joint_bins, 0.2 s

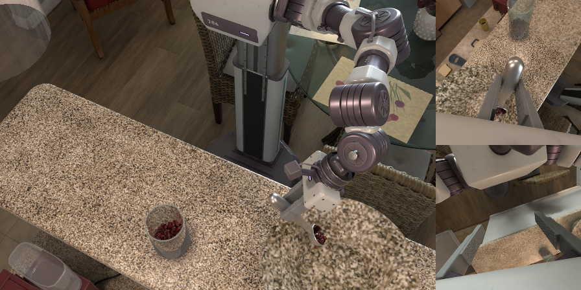R joints 162 22 -114 91 78 108 -38, 241 -53 368, -7 18 -98, 5 98 18, 104. L joints 134 42 -134 53 -65 54 -138, 639 391 166, 39 -43 -81, -89 -40 -22, 26. Torso joints 926. Camera 1022 496 1058, -44 -28 -85, -47 88 -5

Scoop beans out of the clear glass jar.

128 128 128 128 128 128 128 255 124 151 139 127 141 136 123 0 128
